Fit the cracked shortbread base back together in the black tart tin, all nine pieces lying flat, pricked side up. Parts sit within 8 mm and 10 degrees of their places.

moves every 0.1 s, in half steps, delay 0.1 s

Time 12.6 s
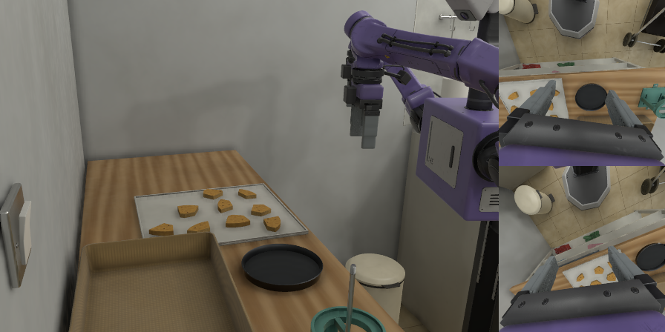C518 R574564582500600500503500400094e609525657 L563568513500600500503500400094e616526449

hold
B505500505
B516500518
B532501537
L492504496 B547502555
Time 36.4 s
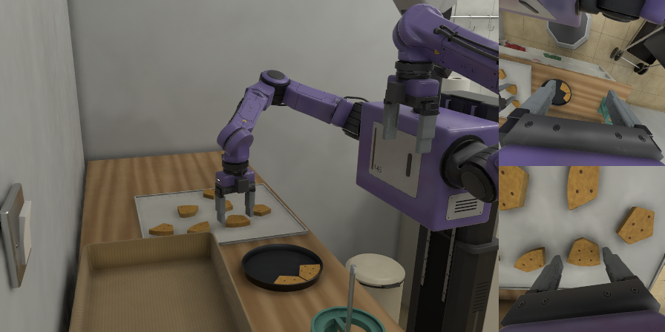C518 R491632547500600500588500548075e518555623 L577560480500600500534500406094e629539423

hold
hold
hold
R500500500500500500497
R500500500500500500496
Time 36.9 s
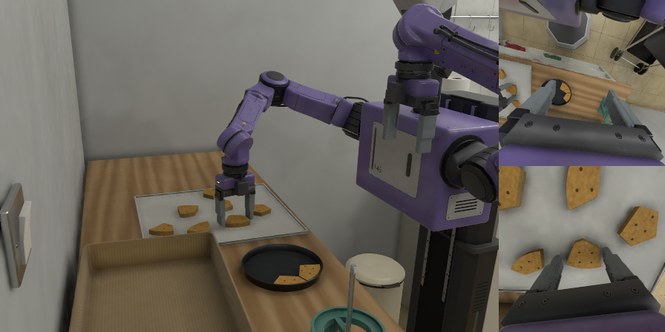C518 R491633547500600500588500548075e517556623 L577560480500600500534500406094e629539423

hold
R500500500500500500497
hold
R500500500500500500497
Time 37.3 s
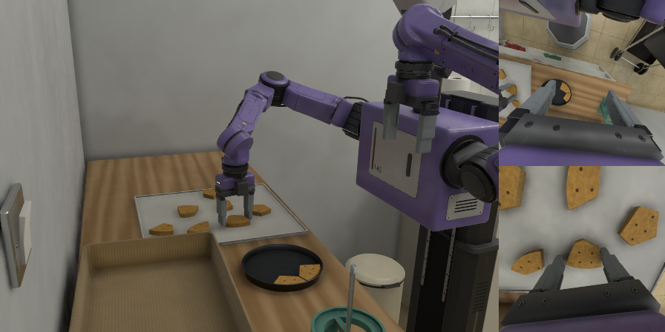C518 R491633547500600500588500548068e517556623 L577560480500600500534500406094e629539423

hold
R500500500500500500497
hold
hold
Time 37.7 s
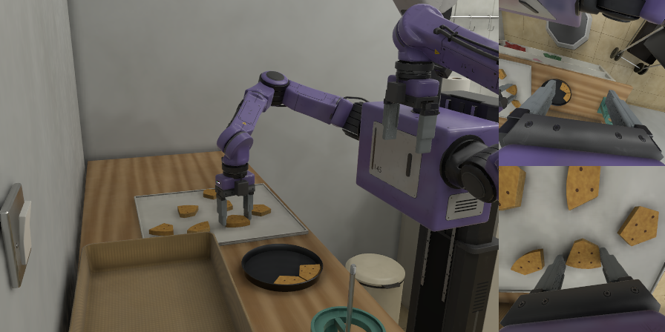C518 R491633547500600500588500548065e517556623 L577560480500600500534500406094e629539423

R500498500500500500496
R500484500500500500508
R502470498500498500500
R508458492498492502500
R515458483500482502500
R526464469498468502500
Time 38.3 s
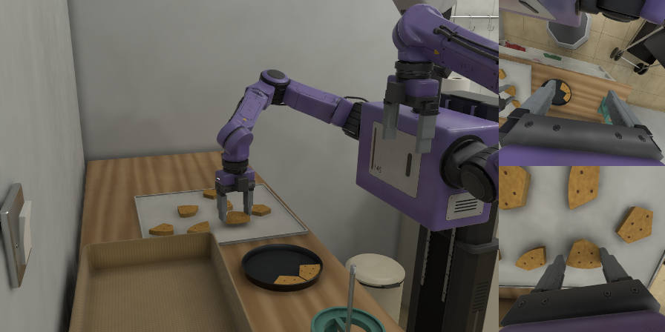C518 R491629546500600500587500550065e518553623 L576560480500600500534500406094e629539423

R538472454500454502500
R551484437498440502500
R558490425498428502500
R566496419496420502500
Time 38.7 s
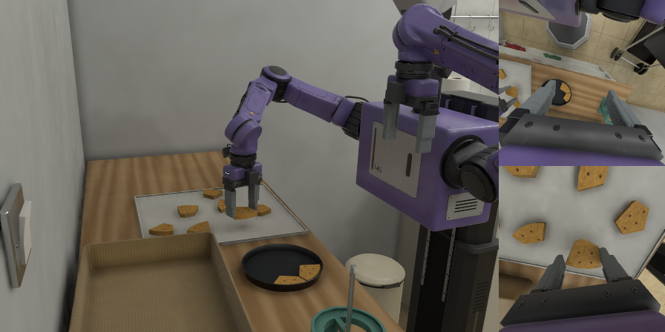C518 R497624538498600499570502572065e517550617 L576560480500600500534500406094e629539423

R570498414496416500500
R572500414496416500500
R572500414496416500500
R572500414494416500500
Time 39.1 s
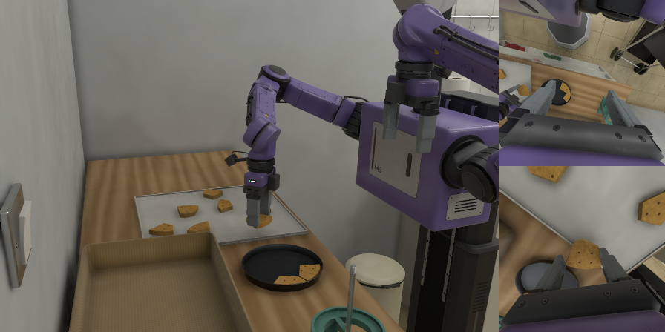C518 R509624524499600497528503596065e516549605 L577560480500600500534500406094e629539423

R572500414494414500500
R572502414494416498500
R570504416496416498500
R566508423496424498500
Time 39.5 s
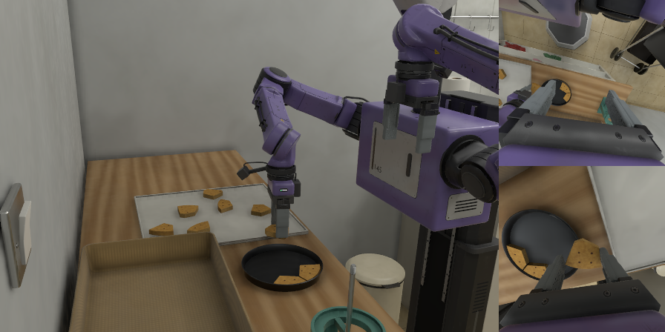C518 R521624509501600494479506598065e516550592 L577560480500600500534500406094e629539423

R559514431496432498500
R547516446496446498500
R534516458496458500500
R523512475498474500500
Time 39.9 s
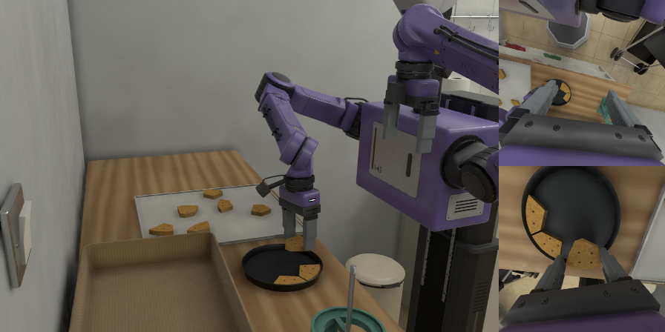C518 R531626498505600494444508582065e517552582 L577560479500600500534500406094e629539423

R513510485498484500500
hold
hold
hold
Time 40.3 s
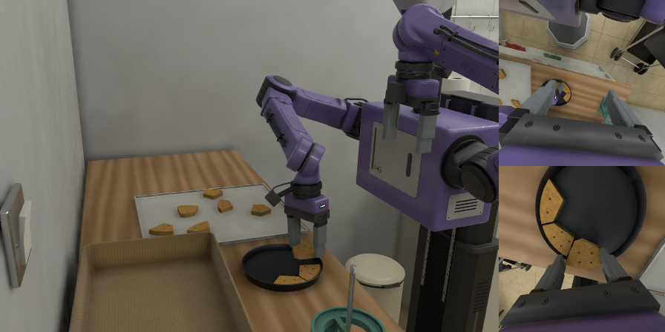C518 R533628495506600493436509576065e518553580 L577560479500600500534500406094e629539423

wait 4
R500502500
R500506500
R500512502500502500500
R500514502
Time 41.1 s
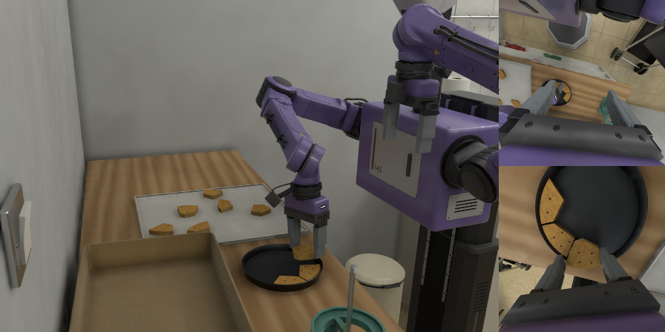C518 R533629495505600493436509576065e518554579 L577560480500600500534500406094e629539423

R500516502
R500514500
R500514500
R500512500
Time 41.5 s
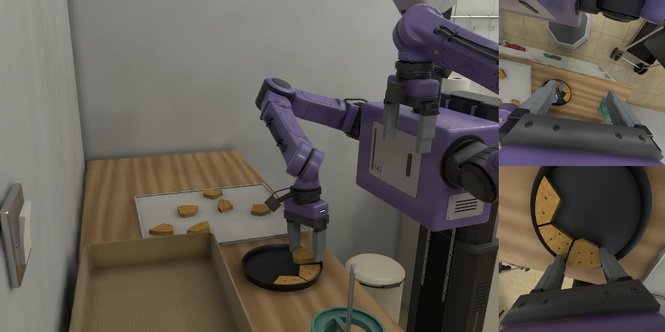C518 R533631495506600493437509577065e517555579 L577560480500600500534500406094e629539423

R500512500
hold
hold
hold
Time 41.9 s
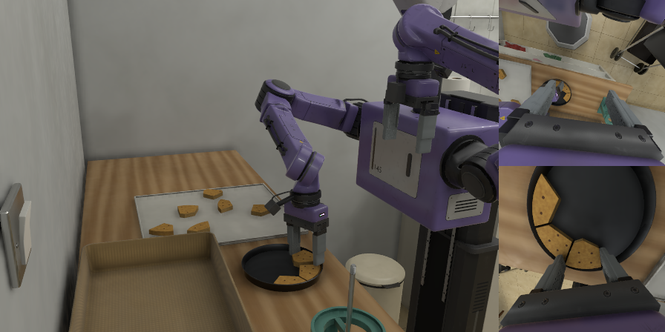C518 R533633495506600493437509577065e517556579 L577560480500600500534500406094e629539423

R500500500502500500510
R500500500502500500507
R500496500
R500484500
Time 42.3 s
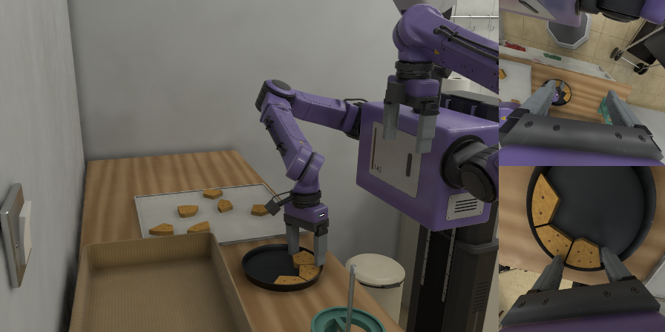C518 R533633495506600494437508577072e517556579 L577560480500600500534500406094e629539423

R498470504
R493462514
R483460529500498500500
R469466552500496502500
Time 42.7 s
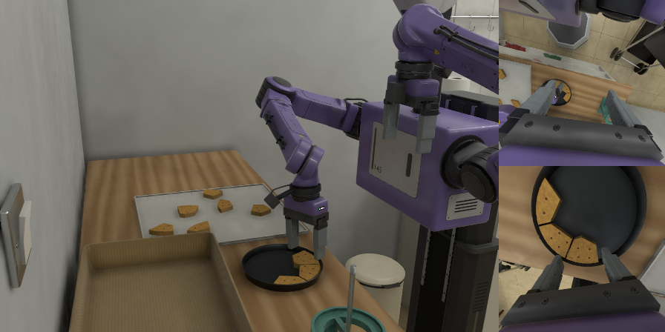C518 R532627497505600494436508577072e517553581 L577560479500600500534500406094e629539423

R454474574500494502500
R439484599502494502500
R430492618502492502500
R422496628504492502500
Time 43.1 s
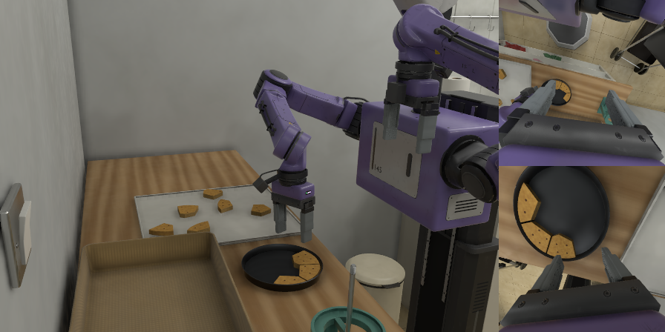C518 R523624511504600494434507574072e516550596 L577560479500600500534500406094e629539423

R419498634504490502500
R419498634504490502500
R419500636504490502500
R419500636504490502500
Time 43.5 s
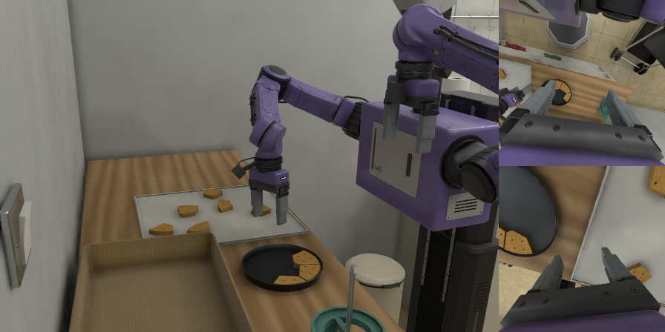C518 R509624534504600496429506571072e518550617 L577560480500600500534500406094e629539423

R417500636504490502500
R417500636504492502500
R417500634504492504500
R417500636504492504500
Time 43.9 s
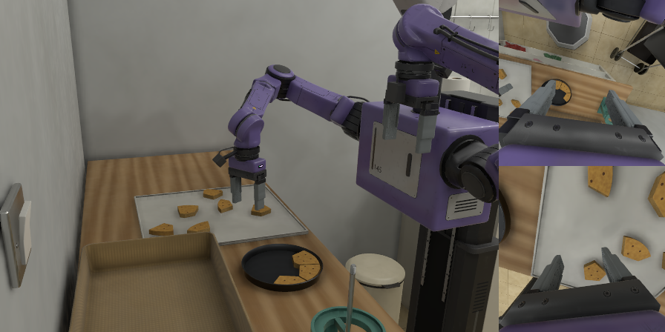C518 R496624556503600497426504567072e524552635 L577560480500600500534500406094e629539423

R417502636504490504500
R417504636504490502500
R419508632504490502500
R424514622504492502500
